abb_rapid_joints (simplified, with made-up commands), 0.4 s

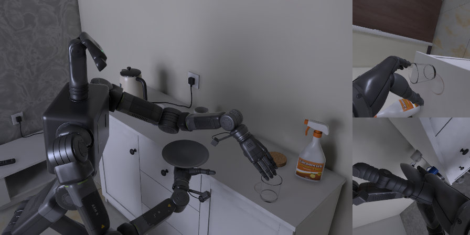R joints 23 18 -43 94 -38 43 -110, 413 73 156, 3 52 86, 14 85 -51, 96, tips 122 1 32, 34 147 92, 5 157 98, -23 148 93, -49 123 84. L joints 68 3 -41 61 41 -64 -48, 693 -2 120, 51 17 -84, -30 95 0, 96, tips 15 12 123, 21 -104 125, 4 -106 125, -13 -107 122, -28 -104 102. Torso joints 253. Camera 392 -1131 951, -2 88 -48, 100 3 0
T_ROB_R: MoveAbsJ [22.7,17.8,-43.0,93.6,-37.8,43.3,-109.5], v10, fine, tool0;
T_ROB_R: g_MoveTo 96.0;
T_ROB_R: Set_thumb [121.8,0.7,31.8];
T_ROB_R: Set_index [34.1,147.2,91.6];
T_ROB_R: Set_middle [5.4,156.6,98.4];
T_ROB_R: Set_ring [-22.6,148.1,93.3];
T_ROB_R: Set_little [-48.8,122.8,83.5];
T_ROB_L: MoveAbsJ [67.8,3.0,-40.8,61.4,40.7,-63.9,-47.5], v10, fine, tool0;
T_ROB_L: g_MoveTo 96.0;
T_ROB_L: Set_thumb [15.2,12.0,123.1];
T_ROB_L: Set_index [21.1,-104.4,124.7];
T_ROB_L: Set_middle [4.0,-106.2,125.3];
T_ROB_L: Set_ring [-12.5,-106.9,121.5];
T_ROB_L: Set_little [-28.2,-104.4,102.2];
Set_torso [252.8];

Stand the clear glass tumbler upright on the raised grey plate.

T_ROB_R: MoveAbsJ [24.8,19.1,-43.7,98.0,-38.4,39.3,-105.5], v80, fine, tool0;
T_ROB_R: Set_thumb [121.6,0.7,31.7];
T_ROB_R: Set_index [34.5,146.2,93.0];
T_ROB_R: Set_middle [5.7,156.6,98.2];
T_ROB_R: Set_ring [-22.7,147.6,93.9];
T_ROB_R: Set_little [-48.7,122.7,83.2];
T_ROB_L: MoveAbsJ [78.2,-4.7,-44.4,36.1,53.7,-54.1,-62.9], v300, fine, tool0;
T_ROB_L: Set_thumb [15.8,11.7,123.3];
T_ROB_L: Set_index [21.7,-106.4,123.4];
